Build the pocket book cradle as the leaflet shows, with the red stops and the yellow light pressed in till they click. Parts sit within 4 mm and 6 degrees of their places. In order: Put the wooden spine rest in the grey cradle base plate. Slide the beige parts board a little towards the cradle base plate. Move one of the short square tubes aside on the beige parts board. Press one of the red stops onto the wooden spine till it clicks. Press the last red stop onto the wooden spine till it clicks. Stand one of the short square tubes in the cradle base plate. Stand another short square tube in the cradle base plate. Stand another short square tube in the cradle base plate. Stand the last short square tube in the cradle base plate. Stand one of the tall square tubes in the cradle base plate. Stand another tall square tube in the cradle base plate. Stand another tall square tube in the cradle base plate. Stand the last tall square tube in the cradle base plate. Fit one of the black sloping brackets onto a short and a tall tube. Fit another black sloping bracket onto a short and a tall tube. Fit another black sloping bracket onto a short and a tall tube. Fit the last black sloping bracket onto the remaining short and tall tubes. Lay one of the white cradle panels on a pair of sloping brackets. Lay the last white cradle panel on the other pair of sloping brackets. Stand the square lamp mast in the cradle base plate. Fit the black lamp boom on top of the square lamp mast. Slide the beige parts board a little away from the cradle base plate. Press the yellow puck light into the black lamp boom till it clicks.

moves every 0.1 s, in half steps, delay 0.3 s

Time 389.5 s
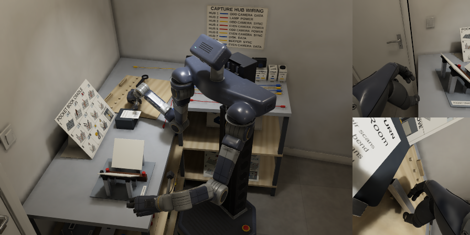C536 R418804710519582554406500534038t515521624i524573625m507573625r490540566l479539560e489800641 L448771472466580549594528519038t515479625i523427626m506426625r490460566l479461559e528785497

Rt500513500i500488500m500488500
Rt500513500
Rt500512500i500488500m500488500
Rt501503499i500499499m500499499
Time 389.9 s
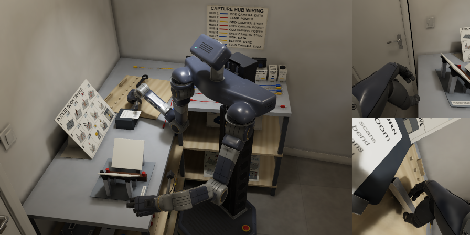C536 R418804710519582554406500534036t515521624i524573625m507572625r490540566l479539560e489800641 L448771472466580549594528519038t515479625i523427626m506426625r490460566l479461559e528785497

Rt501510496i499497498m499496497r500500498l500501498
Rt502518493i498494497m499494496r500500497l501500497
Rt502518493i498492497m499492496l501501497
R502496500t502518494i499490497m500490496r500500497l501501497
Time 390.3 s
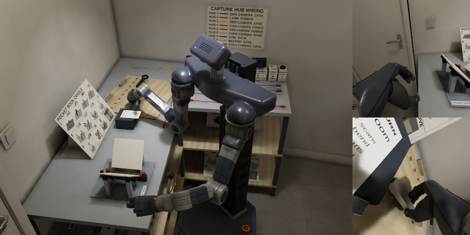C536 R418804710519582554406500534017t515530625i524562626m507562626r490540566l479539560e489800641 L448771472466580549594528519038t515479625i523427626m506426625r490460566l479461559e528785497

R502486500t501517494r500500497
R502474500l500500498
R502464502r500500497l500500498e479496508
R502462502e474496505
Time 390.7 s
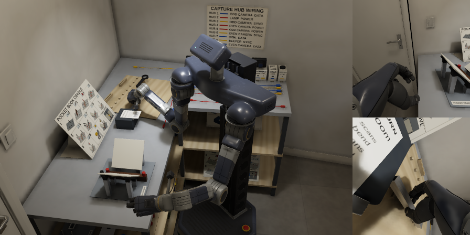C536 R418804710520582554406500534015t515533624i523563625m506563625r490541562l479540556e489800641 L448771472466580549594528519038t515479625i523427626m506426625r490460566l479461559e528785497

R502474500r500501497l500501498e482496503
R502490500
hold
Rr500501498l500501498
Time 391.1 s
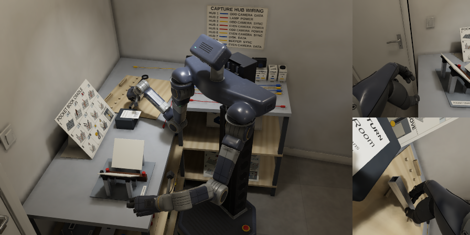C536 R418798710519582554406500534015t515533624i524563625m507563625r490540559l479540554e486799643 L448771472466580549594528519038t515479625i523427626m506426625r490460566l479461559e528785497

hold
hold
R502464498e480494510
R501430494498500502500e462486524
R494420471492496510500
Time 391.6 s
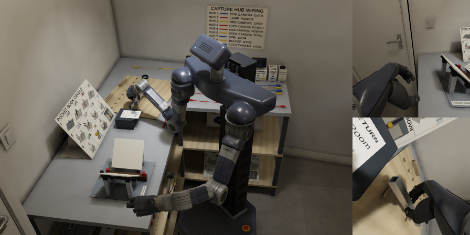C536 R418797710519582554406500534015t515533624i524563625m507563625r490542556l478542551e485799643 L448771472466580549594528519038t515479625i523427626m506426625r490460566l479461559e528785497

R489428443487494517500
R483438424482492522500
R482446416478490525500
R481452414478490525500
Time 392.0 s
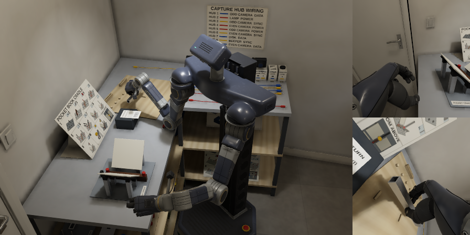C536 R417784706514585551405497532015t515533624i524563625m507563625r490542556l478542551e479797647 L448771472466580549594528519038t515479625i523427626m506426625r490460566l479461559e528785497

R481452412478490525500e484494501
R481454412476490525500e486494503
R481454414477490527500e483494497
R479454412477490527500
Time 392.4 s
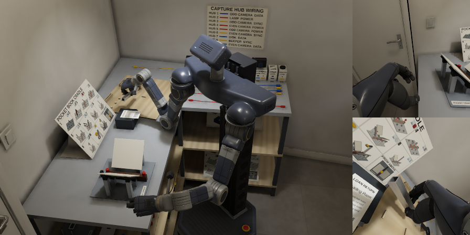C536 R412774690497591540405485527015t515533624i524563625m507563625r490542556l478542551e474795647 L448771472466580549594528519038t515479625i523427626m506426625r490460566l479461559e528785497

R479456412476490525500
R481458412478492523500
R482462410478492521500
R482466408475490519500
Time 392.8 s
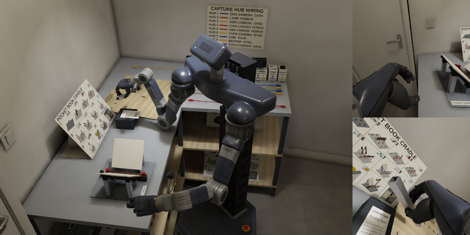C536 R405763667474594521408469524015t515533624i524563625m507563625r490542556l478542551e471794647 L448771472466580549594528519038t515479625i523427626m506426625r490460566l479461559e528785497

R482468408475490517500
R484472407474490513500
R486478407473492509500
R488482405473492507500
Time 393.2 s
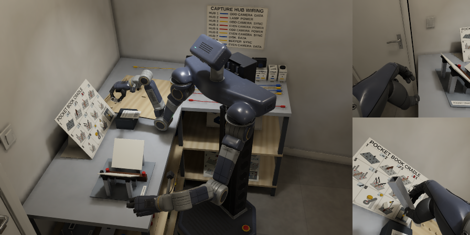C536 R400755647459591503412459524015t515533624i524563625m507563625r490542556l478542551e466793643 L448771472466580549594528519038t515479625i523427626m506426625r490460566l479461559e528785497

R487486403474490505500e485498476
R487490403474490501500e485496476
R490496404473490497500e486498472
R491500402473490495500
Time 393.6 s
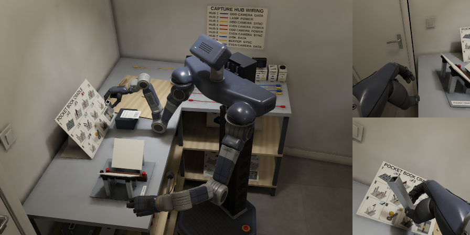C536 R396751625453587482413458527015t515533624i524562625m507563625r490542556l478542551e461792637 L448771472466580549594528519038t515479625i523427626m506426625r490460566l479461559e528785497

R491504402472490491500
R491506402471490489500
R494510403471490487500
R495512403471490487500
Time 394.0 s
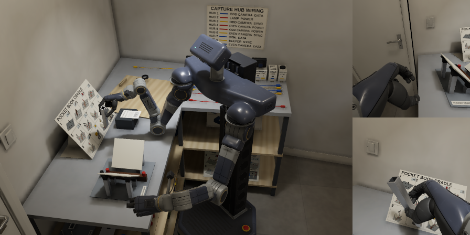C536 R393751602457582462410466528015t515533624i524562625m507563625r490542556l478542551e458792631 L448771472466580549594528519038t515479625i523427626m506426625r490460566l479461559e528785497

R494512403473490487500
R494512403473488487500
R494514403473488487500
R494516407473490487500
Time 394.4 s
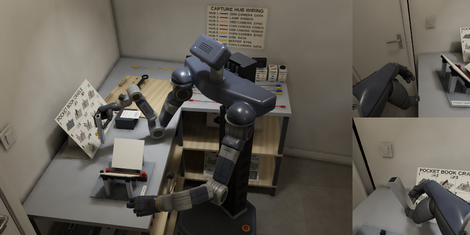C536 R391753580469575442406481527015t515533624i524562625m507563625r490542556l478542551e457791623 L448771472466580549594528519038t515479625i523427626m506426625r490460566l479461559e528785497

R495518420475492488500e507504484
R498532449484494493500e520512498
R500540480493498497500
R502528498
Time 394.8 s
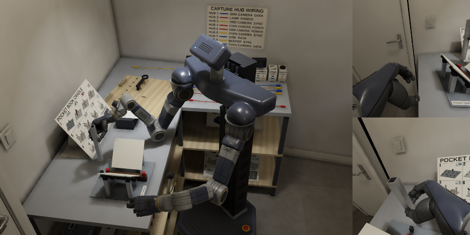C536 R389756558481565426402496521015t515533624i524562625m507563625r490542556l478542551e458792617 L448771472466580549594528519038t515479625i523427626m506426625r490460566l479461559e528785497

hold
hold
hold
hold
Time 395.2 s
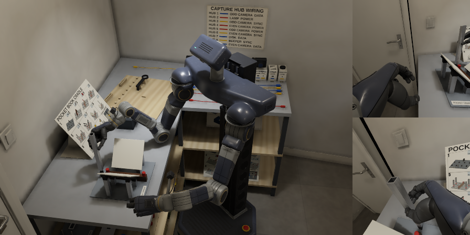C536 R389763553484561423402499520015t515533624i524562625m507563625r490542556l478542551e462794617 L448771472466580549594528519038t515479625i523427626m506426625r490460566l479461559e528785497

hold
hold
R503498504
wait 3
R500500502498498500500t503517495r499501500
hold
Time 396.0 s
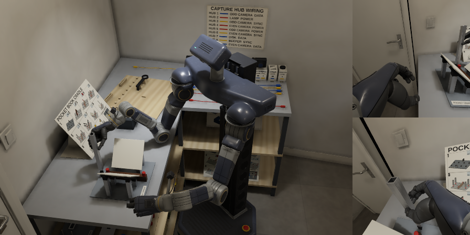C536 R389763554484561423402499520015t515533624i524562625m507563625r490542556l478542551e462794617 L448771472466580549594528519038t515479625i523427626m506426625r490460566l479461559e528785497

R500500502498500498500
R502500502496500499500
R502500502
R500500502498500500500
R500502502496498501500
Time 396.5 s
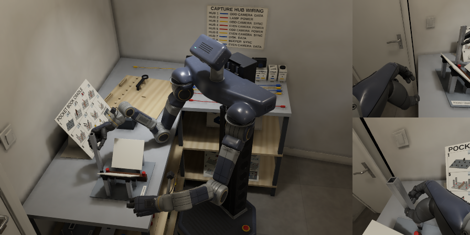C536 R389763554484561422402500519015t515532624i524562625m507562625r490543556l478542551e463795617 L448771472466580549594528519038t515479625i523427626m506426625r490460566l479461559e528785497

hold
R500500502498500500500
hold
R502500502
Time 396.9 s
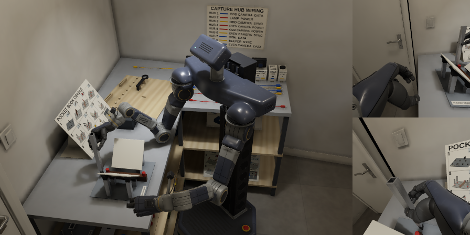C536 R389764554485558420402500518015t515532624i524562625m507562625r490543556l478542551e464795617 L448771472466580549594528519038t515479625i523427626m506426625r490460566l479461559e528785497

R502504502
R502508502
R502510502
R502508502
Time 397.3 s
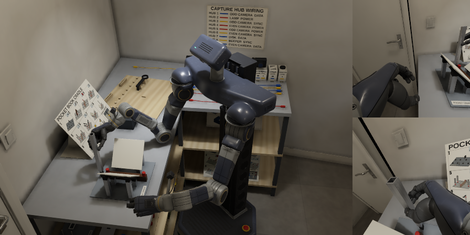C536 R389764554485558420402500518015t515532624i524562625m507562625r490543556l478542551e465796618 L448771472466580549594528519038t515479625i523427626m506426625r490460566l479461559e528785497

R502508502
R502508502
R502510502
R502510502
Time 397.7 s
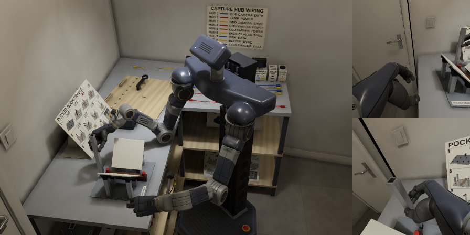C536 R389766554485558420402500518015t515532624i524562625m507562625r490543556l478542551e466796618 L448771472466580549594528519038t515479625i523427626m506426625r490460566l479461559e528785497

R500508500
R500508500
R502508502
R502510502
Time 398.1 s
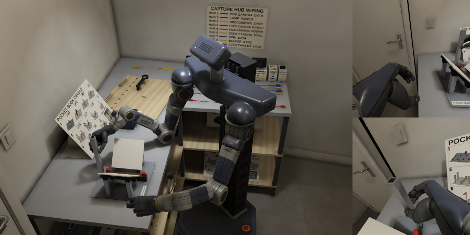C536 R389768554485558420402500518015t515532624i524562625m507562625r490543556l478542551e468797618 L448771472466580549594528519038t515479625i523427626m506426625r490460566l479461559e528785497

R502508502
R502508502
R502508502
R500510502
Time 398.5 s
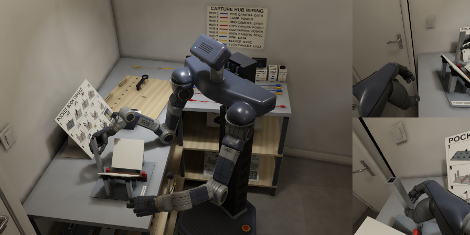C536 R389771554485558420402500518015t515532624i524562625m507562625r490543556l478542551e470798619 L448771472466580549594528519038t515479625i523427626m506426625r490460566l479461559e528785497

R500510502
R502508502
R502508502t502518494i498492498
R502506502
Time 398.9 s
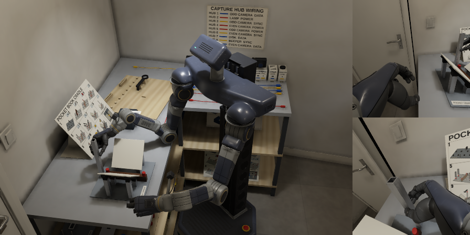C536 R389773554485558420402500518015t515532624i524562625m507562625r490543556l478542551e472799619 L448771472466580549594528519038t515479625i523427626m506426625r490460566l479461559e528785497

hold
hold
hold
Rt500509497i500496499m499495498
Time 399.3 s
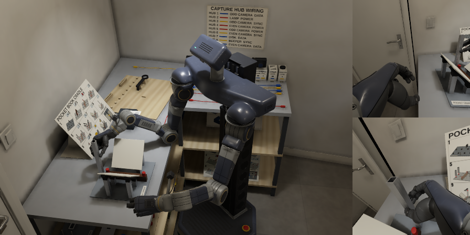C536 R389775554485558420402500518015t515532624i523562625m507562625r490543556l478542551e473799619 L448771472466580549594528519038t515479625i523427626m506426625r490460566l479461559e528785497

Rt499500500i500499500m500499500
Rt500498500i500502500m500502500
Rt500498500i500503500m500503500
Rt500497500i500504500m500504500
Rt500494500i500506500m500506500r500499502l500499501
Ri500504500m500504500r501497503l501498505
Rr500498506l500499504
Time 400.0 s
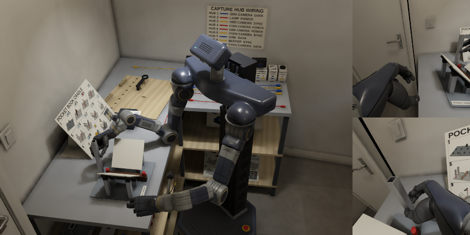C536 R389775554485558420402500518019t515530624i524564625m507564625r490543556l478542551e473799619 L448771472466580549594528519038t515479625i523427626m506426625r490460566l479461559e528785497

Rr500499504l501498504
Rr500500503l500499504
R500486502m499501500r500500502l501499504 L508492490500494500500
R502460502r500500502 L519478474501484496500
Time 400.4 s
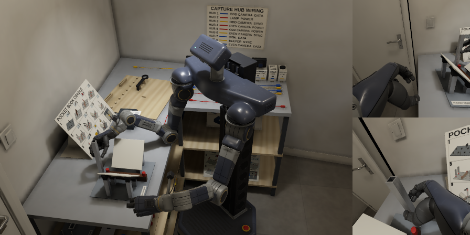C536 R389775554485558420402500518030t515524624i524569625m507569625r490540559l478540554e473799619 L448771472466580549594528519038t515479625i523427626m506426625r490460566l479461559e528785497

R503436504503498504500t500496500i500504500m500504500r500500502 L531464459503476493500
R502420510507494507500r500500502l500500501 L537456450502470491500
R503412518516488509500t500497500r500500502 L538454446500468492500
R505412524523484514500e413450503 L538454444500468492500
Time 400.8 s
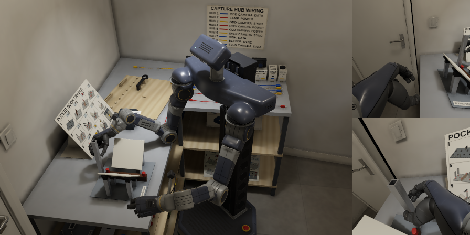C536 R389771554485558420402500518031t515524624i524569625m506570625r490540563l479539559e471798619 L450769469464581547593527525038t515479625i523427626m506426625r490460566l479461559e529784496

R506414529528482517500r500500501 L536454446502468489500
R506416531528482517500 L536454446502468489500
R508422531528480517500 L539454448502468489500
R515430534528480517500 L538454446502468491500
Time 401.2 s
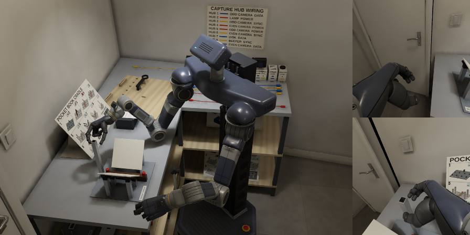C536 R389754557486565426401491510038t515521624i524573625m507573625r490540565l478539559e455790618 L457759457459582539586521546038t515479625i523427626m506426625r490460566l479461559e529780490

R521438537528482517500 L536454446500468492500
R528448541528482517500 L536454446500466490500
R535458546528482517500e469454530 L536454446502468489500
R542468549528482517500e475456550 L536454446502468491500
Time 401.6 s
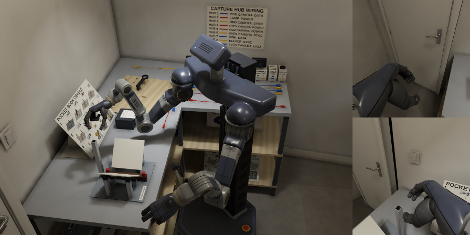C536 R391738564487578439403478493038t515520624i524573625m507573625r490540566l478539560e440776620 L465750444457585531574513566038t515479625i523427626m506426625r490460566l479461559e529773483

R551478551528482517500e482458573 L534458453500470492500
R556488556528480517500e491462581 L529466462500476492500
R560494560527480515500e501464589 L520476476501484494500
R562496559527482515500e509460598 L508490490
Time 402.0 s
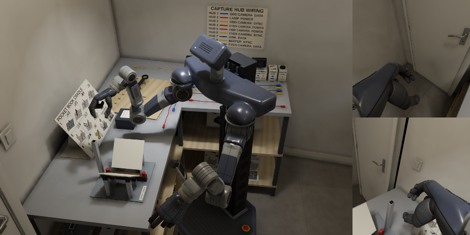C536 R398729574483588455408469475038t515520624i524573625m507573625r490540566l478539560e432766627 L472740431457588521556507583038t515479625i523427626m506426625r490460566l479461559e530763476

R557498554525484515500e518460594 L502498500498498500500
R549500543521486512500e521468575
R534500528514490508500e515482548
R517498513e506494521
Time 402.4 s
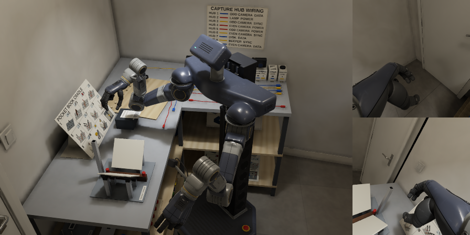C536 R411727587477593472417466455038t515520624i524573625m507573625r490540566l478539560e432757647 L477735425458589517545505589038t515479625i523427626m506426625r490460566l479461559e531758472

R505498503e501498504
R500498500500498498500
hold
R502498502
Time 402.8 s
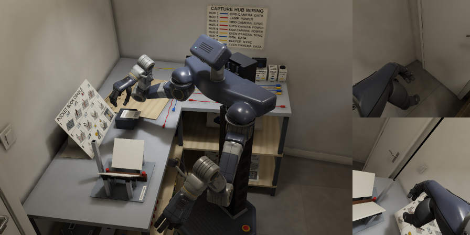C536 R418727594472594481423466446038t515520624i524573625m507573625r490540566l478539560e436752658 L477735425458589516545506589038t515479625i523427626m506426625r490460566l479461559e531758473

hold
hold
L500498502
hold
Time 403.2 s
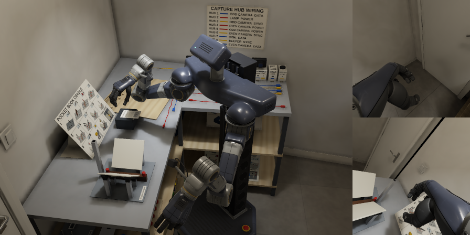C536 R418727594473594481423467445038t515520624i524573625m507573625r490540566l478539560e436752658 L476735425458589516545506589038t515479625i523427626m506426625r490460566l479461559e531758473

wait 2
R502494502 L502494502
R502482502e500482500 L502480502e500482500
R502466502e500468500 L502466502e500466500
R502458502e502460500 L502458502e500460500
